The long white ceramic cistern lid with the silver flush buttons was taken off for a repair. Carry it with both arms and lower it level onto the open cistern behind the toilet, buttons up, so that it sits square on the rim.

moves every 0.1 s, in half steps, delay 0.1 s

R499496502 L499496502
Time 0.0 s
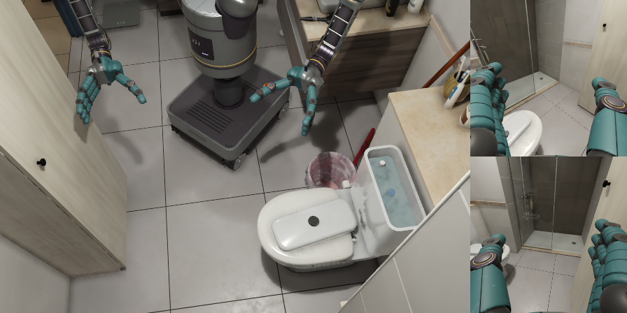C559 R366815500530507405405497470202t500381732i537616735m500616735r463616735e333704622 L533817488441507420420500560202t500620732i537383734m500383734r463383734e596701562

Li500497499r500497499
Li500483493r500483493
Li500472487r500472487
Li500464478r500464478
Li500474482r500474482
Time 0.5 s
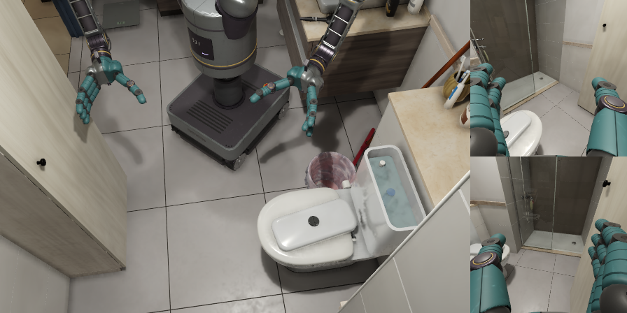C559 R366815499530507405405497470202t500381732i537616735m500616735r463616735e333704622 L533817488441507420420500560202t500620732i537360725m500383734r463360725e596701562

Li500481485r500481485
hold
hold
hold
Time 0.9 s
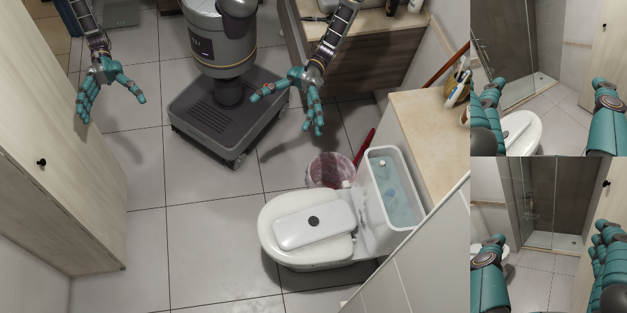C559 R366815499530507405405497470202t500381732i537616735m500616735r463616735e333704622 L533817488441507420420500560202t500620732i537337707m500383734r463337707e596701562

Ri500504499r500504499
Ri500517493r500517493
Ri500527487r500527487
Ri500531483r500531483
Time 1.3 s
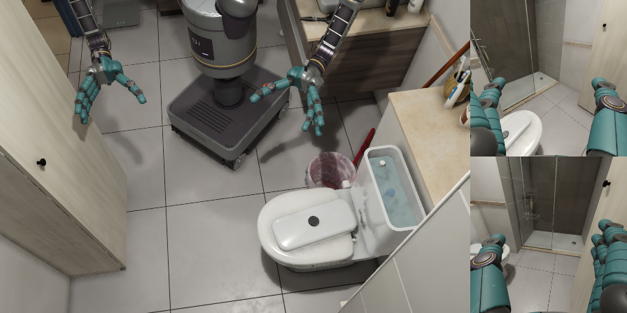C559 R366815499530507405405497470202t500381732i537628731m500616735r463628731e333704622 L533817488440507420420500560202t500619732i537336706m500383734r463336706e596701562

Ri500522486r500522486
Ri500519485r500519485
Ri500513489r500513489
hold
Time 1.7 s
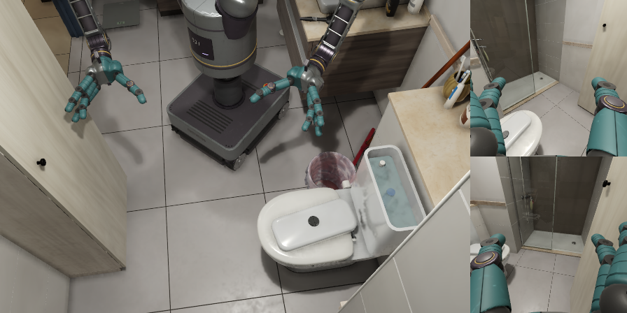C559 R366815499530507405405497470202t500380732i537658711m500616735r463658711e333704622 L533817488440507420420500560202t500619732i537336706m500383734r463336706e596701562

Rt500501500 Lm500501500
R512500502502498501500t500502500m500499500 L510502495502498494500t500498500
R530504499505494504500t500507502i500497503m500489503r500497503 L527508485508496484500t500493503i500504503m500511504r500504503
R554510493510490506500t500502500i500501500m500498500r500501500 L546516470516496474500t500498500i500499500m500503500r500499500
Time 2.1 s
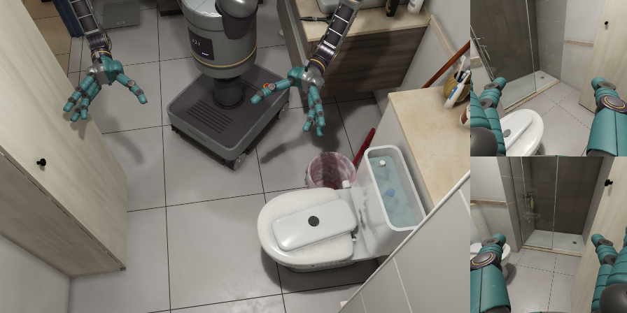C559 R368816499531508405405497469202t500382732i537664707m500615735r463664707e333704621 L534818487442510419419502559202t500618732i537336707m500385735r463336707e596700561

R575516488514488508500t500505501i500498501m500493502r500498501 L559524458522494466500t500496501i500500501m500506502r500500501
R592524484514486508500t500512504i500495505m500481505r500495505 L564532450526494461500t500488503i500507506m500518504r500507506
R603528482516486508500t500501500i500501499m500498500r500501499 L565534448527494459500t500501499i500501500m500499499r500501500
R609534480516486508500t500505501i500501499m500493501r500501499 L563534447525494458500t500495501i500501500m500507501r500501500
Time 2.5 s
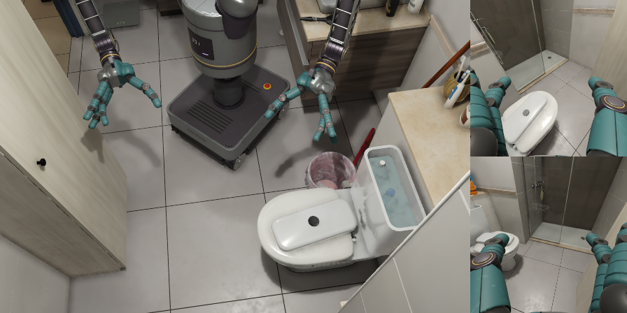C559 R385821496539519410409495459181t500391735i537658712m500600739r463658712e339701615 L547826476449535421419512558182t500610735i537343713m500399739r463343713e585686560

R610536480514486508500t500493497i500505495m500513496r500505495 L561534448525496458500t500505497i500488490m500489496r500488490
R609538480514486509500 L555534451524498460500m500492497e454466491
R605538478513488509500m500510497 L551534451523498462500i500490491r500490491e464476488
R607540477512488507500t500498499 L546536453523498464500i500497497r500497497
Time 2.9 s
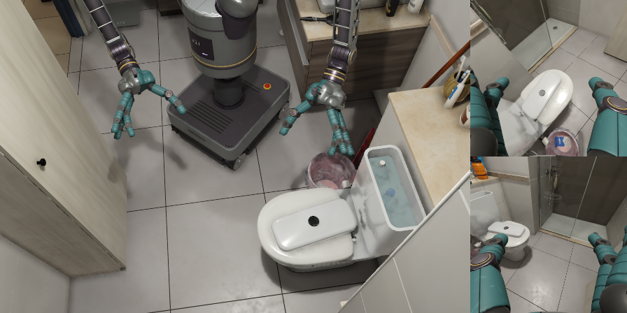C559 R410830491547530417414494450197t500386733i537663707m500611736r463663707e348701603 L560835465463560429424525560195t500613732i537337707m500390735r463337707e575678558

R606542476512488507500m500501499 L544536453522500466500t500501500
R604544476512490507500 L543536454523500468500
R604544476510490508500 L541536456523502468500i500497497r500497497
R601544477510490508500 L537536459520502469500
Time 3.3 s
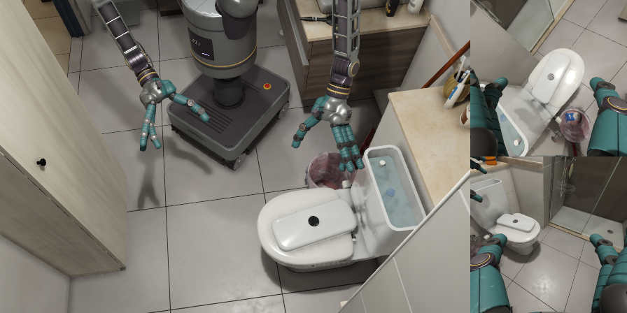C559 R434841485552539424419495442199t500385732i537664706m500612735r463664706e360704590 L571845454478578441431530566198t500615732i537338709m500388735r463338709e570678553

R597544477510490506500 L533536459518504470500
R588540478509490505500 L531534463517504472500
R576536482506492507500e552528460 L526528467516502476500e457526439
R564532484504494506500 L522526472514502480500e451526438
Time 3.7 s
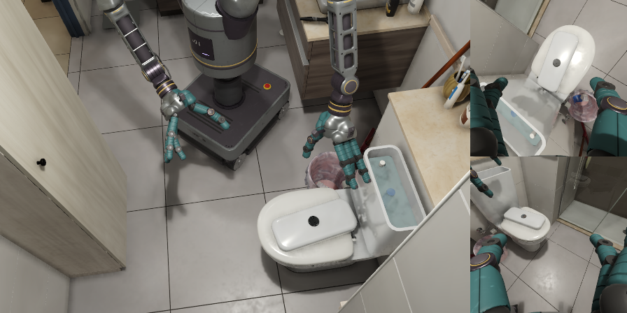C559 R455852479556545431424496435200t500384732i537664706m500612735r463664706e374710578 L578855446491588453440533573198t500615732i537339709m500388735r463339709e564682542

R561532485505494504500 L520526476514504480500e440530432
R565532482507494505500 L520528476514504480500e429536428
R565534482507494505500 L520532476514504480500e422542425
R570540480506494507500 L521536474517506479500e415554420
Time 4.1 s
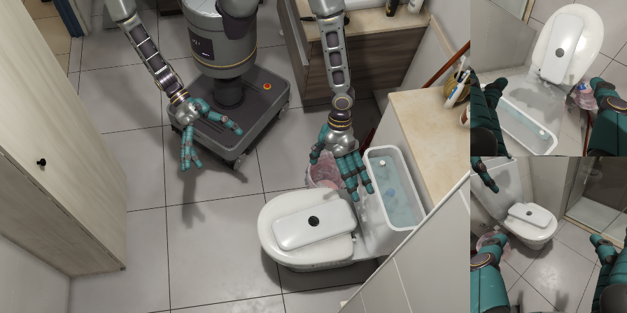C559 R470861475559550436428497431200t500384732i537664706m500613735r463664706e383716571 L583861440501593463446531578198t500615732i537339709m500388735r463339709e553688529

R580548475506492507500 L522544470520508476500
R590558472506490507500 L523552468523510473500
R591564471506490507500 L521558467526512471500e392610413
R587568469508488507500 L520560469528512472500e408622426
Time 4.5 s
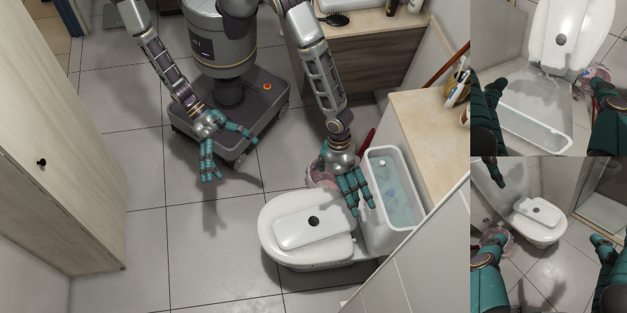C559 R488874469561556444434498425200t500384732i537664706m500613735r463664706e395727563 L589873433513597478457525587198t500615732i537339709m500388735r463339709e534701512

R584570470508488507500 L518566475530514471500e428634436
R574570470506490507500 L512568479530514473500e445638449
R559564475504492506500e553584484 L511566489527514474500e453634461
R541554477504492506500e574558486 L506560496523512479500
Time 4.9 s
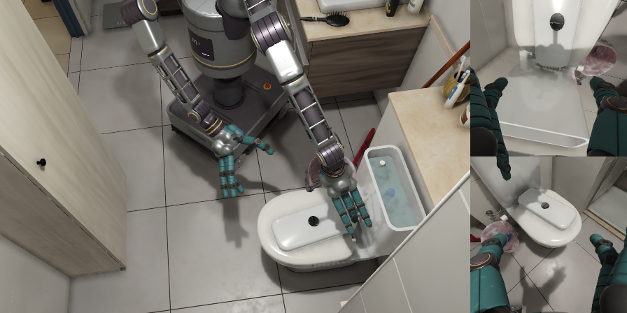C559 R507890463564562454442500419200t500384732i537664706m500613735r463664706e404747558 L593887428528596500469510594198t500615732i537339709m500388735r463339709e521727500

R529540481502494505500e575538490 L504546500517510483500
R516528487500496504500e558528494 L501532503512508490500
R507510494e531520497 L499514504505506493500
hold
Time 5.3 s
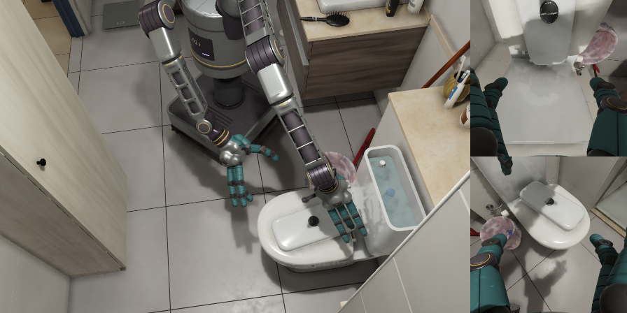C559 R513900460565565460447501415200t500384732i537664706m500613735r463664706e419755555 L594897427537592510475499597198t500615732i537339709m500388735r463339709e516748496

R497494501
hold
hold
hold
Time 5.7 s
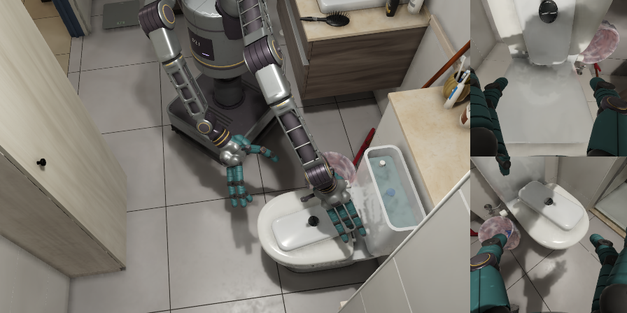C559 R513900460564565459446500416200t500384732i537664706m500613735r463664706e419756555 L594897427538592509476500597198t500615732i537339709m500388735r463339709e515748495

R500494506 L500494504
L500492504
hold
hold
